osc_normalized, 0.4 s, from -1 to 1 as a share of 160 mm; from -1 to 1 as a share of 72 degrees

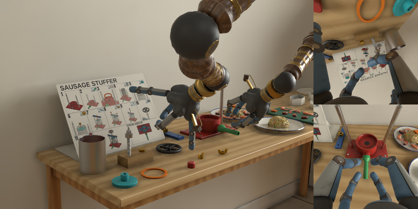R 557 -98 97, 77 3 -64, -42 -72 -55, 48, tips 0 -33 179, 33 0 179, 0 34 179, -34 0 179. L 538 343 167, 76 17 -63, -46 83 -33, 19, tips 0 20 162, 146 0 158, 0 -19 162, -146 0 158. Base. Camera -590 1339 591, 73 -64 -24, -66 -75 0

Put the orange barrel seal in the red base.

[-0.007, -0.002, 0.017, 0.000, 0.003, 0.001, 0.51, 0.000, 0.000, 0.000, 0.000, 0.000, 0.000, 0.000, 0.000, 0.000, 0.000, 0.000, 0.000, 0.000, 0.000, 0.000, 0.000, 0.000, 0.000, 0.80, 0.000, 0.000, 0.000, 0.000, 0.000, 0.000, 0.000, 0.000, 0.000, 0.000, 0.000, 0.000, 0.000, 0.000, 0.000]
